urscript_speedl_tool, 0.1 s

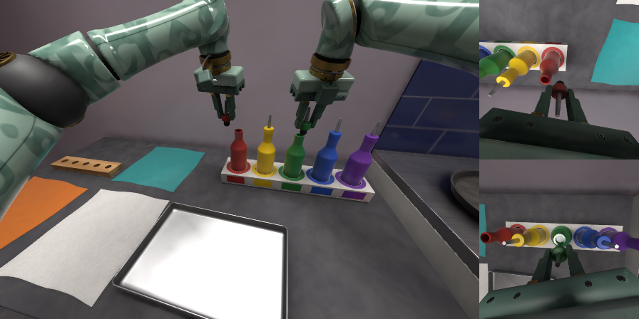R 171 156 397, -2 97 26, 100 0 7, 27. L -38 152 451, 10 96 24, -92 0 39, 27. Base. Camera 1234, 0 57 82, 100 0 0

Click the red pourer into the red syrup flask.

speedl(in_tool([0.008, 0.001, 0.006, 0.00, 0.00, 0.00]), a=5) # right
rq_move(255) # right
speedl(in_tool([-0.002, -0.011, 0.005, 0.00, 0.00, 0.00]), a=5) # left
rq_move(255) # left
set_base([0.000, 0.000, 0.00])
